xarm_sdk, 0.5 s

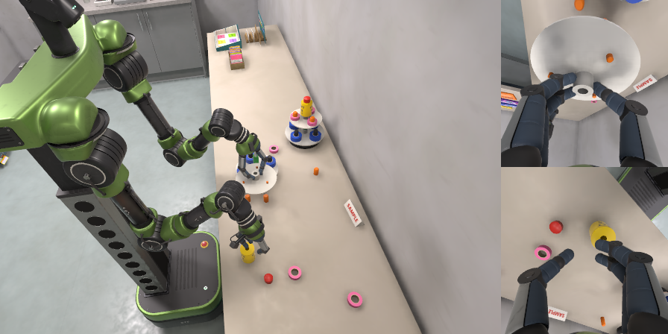R 444 -317 132, 0 0 -100, -68 73 1, 31, tips 0 -24 145, 12 24 146, -12 23 146. L 491 -68 216, 13 -41 -90, 95 32 -1, 20, tips 0 19 144, 12 -20 146, -12 -18 146. Base. Camera 439 -803 1044, 3 68 -73, 99 -13 -7
right.set_servo_cartesian([444.0, -317.1, 131.9, 179.7, 0.1, -137.0])
right.set_gripper_position(207)
right.move_thumb(0.0, -24.4, 145.2)
right.move_index(11.5, 23.6, 146.2)
right.move_middle(-11.5, 23.2, 146.3)
left.set_servo_cartesian([490.8, -67.9, 215.8, -179.4, 25.4, 109.1])
left.set_gripper_position(137)
left.move_thumb(0.0, 18.5, 144.3)
left.move_index(11.5, -19.7, 146.5)
left.move_middle(-11.5, -18.0, 145.8)
base.move(0.0, 0.0, 0.0)

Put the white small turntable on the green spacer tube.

right.set_servo_cartesian([443.9, -317.2, 131.9, 179.7, 0.0, -137.0])
right.set_gripper_position(205)
right.move_thumb(0.0, -23.9, 144.8)
right.move_index(11.5, 23.1, 145.8)
right.move_middle(-11.5, 23.0, 146.2)
left.set_servo_cartesian([531.3, 37.2, 294.4, -179.1, 25.3, 97.3])
left.set_gripper_position(36)
left.move_thumb(0.0, 5.0, 139.3)
left.move_index(11.5, -5.7, 141.5)
left.move_middle(-11.5, -8.2, 142.6)
base.move(-0.1, -0.1, 0.0)
